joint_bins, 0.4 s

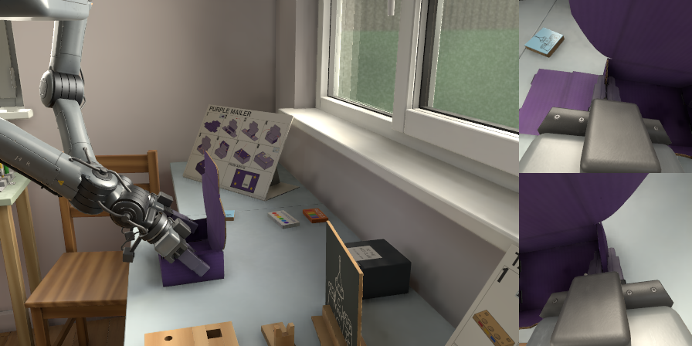R joints -26 -9 -8 84 1 -18 -16, 343 -101 37, 65 16 -75, 25 -97 0, 12. L joints -18 2 -50 65 58 -2 27, 299 102 47, 83 19 -52, 22 -98 1, 6. Torso joints 605. Base. Camera 453 -1025 525, 2 96 -29, 100 -2 -1

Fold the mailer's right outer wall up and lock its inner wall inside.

135 128 130 111 127 138 130 31 129 126 128 127 130 128 126 57 128 128 128 128
